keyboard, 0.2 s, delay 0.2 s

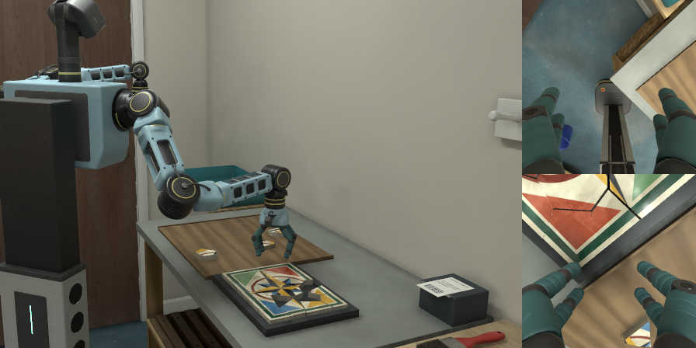R 48 578 1572, 0 100 -1, -97 1 24, 65, tips 18 -40 131, 19 41 131, -19 41 131, -19 -41 131. L -433 308 2074, 0 100 0, 94 0 -34, 112, tips 19 66 131, 19 -66 131, -19 -66 131, -19 66 131. Base. Camera 636, 0 22 98, 100 -2 0

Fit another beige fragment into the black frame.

R> a7 f2 w48 e2
